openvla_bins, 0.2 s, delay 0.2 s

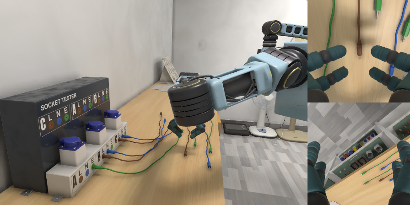R 559 -140 1111, 0 97 26, -81 15 -57, 112, tips 19 -66 131, 19 66 131, -19 66 131, -19 -66 131. L 125 137 860, 0 96 28, 97 7 -22, 30, tips 19 23 109, 19 -23 109, -19 -23 109, -19 23 109. Base. Camera 416, 0 -97 -26

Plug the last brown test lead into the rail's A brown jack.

128 128 128 128 128 128 255 128 128 128 128 128 128 128 128 128 128 128 128 128 143 134 128 123 127 46 128 123 128 128 132 128 128 132 128 128 124 128 128 128 128
